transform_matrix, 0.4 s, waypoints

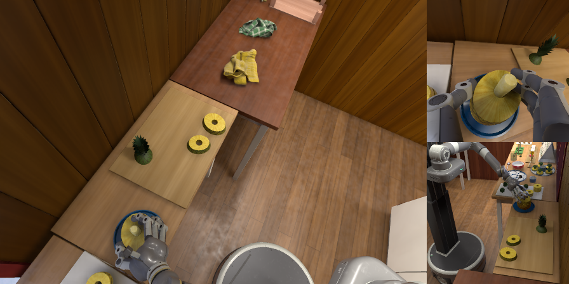R 650 236 104, 80 -13 -58, 0 -98 22, 70, tips 0 -57 176, 30 34 177, 0 37 177, -30 63 178. Camera 458 226 952, 23 -43 -87, -76 -64 12
matrix: 0.595 0.000 0.804 0.650 0.175 -0.976 -0.130 0.236 0.784 0.218 -0.581 0.104; gripper: 0.070; thumb: 0.000 -0.057 0.176; index: 0.030 0.034 0.177; middle: 0.000 0.037 0.177; ring: -0.030 0.063 0.178

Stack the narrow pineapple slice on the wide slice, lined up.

matrix: 0.596 0.000 0.803 0.647 0.175 -0.976 -0.130 0.235 0.784 0.218 -0.581 0.141; gripper: 0.121; thumb: 0.000 -0.075 0.176; index: 0.030 0.070 0.178; middle: 0.000 0.070 0.178; ring: -0.030 0.081 0.178
